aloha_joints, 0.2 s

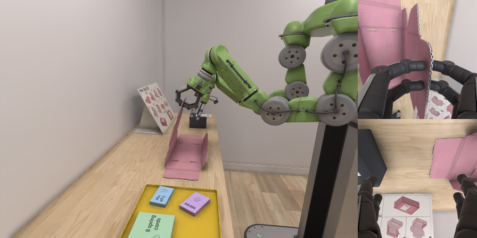R joints 16 -15 63 76 139 130 30, 540 -302 115, 38 0 -92, 0 100 1, 126, tips 19 -74 147, 18 74 146, -18 74 146, -18 -75 146. L joints -25 -2 70 67 117 135 -33, 578 28 226, 51 -1 -86, 86 0 51, 0, tips 18 21 130, 18 5 127, -18 4 127, -18 20 130. Torso joints 663. Base. Camera 500 915 418, 11 -96 -26, -99 -12 1
[-0.428, -0.032, 1.217, 1.177, 2.045, 2.355, -0.571, 0.00, 0.018, 0.021, 0.130, 0.018, 0.005, 0.127, -0.018, 0.004, 0.127, -0.018, 0.020, 0.130, 0.281, -0.258, 1.108, 1.334, 2.434, 2.270, 0.522, 1.00, 0.019, -0.074, 0.147, 0.018, 0.074, 0.146, -0.018, 0.074, 0.146, -0.018, -0.075, 0.146, 0.663, 0.000, 0.000, 0.000]

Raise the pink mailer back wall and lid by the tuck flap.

[-0.427, -0.019, 1.210, 1.169, 2.048, 2.350, -0.568, 0.00, 0.018, 0.020, 0.131, 0.018, 0.007, 0.126, -0.018, 0.007, 0.126, -0.018, 0.017, 0.129, 0.281, -0.258, 1.107, 1.334, 2.434, 2.269, 0.522, 0.94, 0.019, -0.066, 0.147, 0.018, 0.065, 0.146, -0.018, 0.065, 0.146, -0.018, -0.065, 0.146, 0.663, 0.000, 0.000, 0.000]
